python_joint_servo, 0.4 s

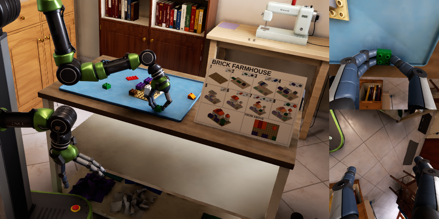R joints 1 -33 129 0 -105 0, 308 -227 1, 52 -2 -86, 86 -3 52, 126, tips 0 -75 146, 12 74 147, -12 74 147. L joints 11 3 105 21 -74 147, 534 267 38, 0 0 -100, 93 -38 0, 25, tips 0 20 144, 12 -22 146, -12 -22 146. Torso joints 604. Base. Camera 586 -1149 817, -2 87 -49, 100 6 7
right.servo_j([0.025, -0.575, 2.251, 0.000, -1.830, 0.007])
right.gripper.move(0.126)
right.move_thumb(0.000, -0.075, 0.146)
right.move_index(0.012, 0.074, 0.147)
right.move_middle(-0.012, 0.074, 0.147)
left.servo_j([0.187, 0.049, 1.832, 0.373, -1.284, 2.571])
left.gripper.move(0.025)
left.move_thumb(0.000, 0.020, 0.144)
left.move_index(0.012, -0.022, 0.146)
left.move_middle(-0.012, -0.022, 0.146)
torso.move(0.604)
base.move(0.000, 0.000, 0.000)

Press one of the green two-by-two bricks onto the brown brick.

left.servo_j([0.335, -0.094, 2.090, 0.457, -1.470, 2.460])
left.gripper.move(0.010)
left.move_thumb(0.000, -0.006, 0.132)
left.move_index(0.012, 0.002, 0.137)
left.move_middle(-0.012, 0.003, 0.136)
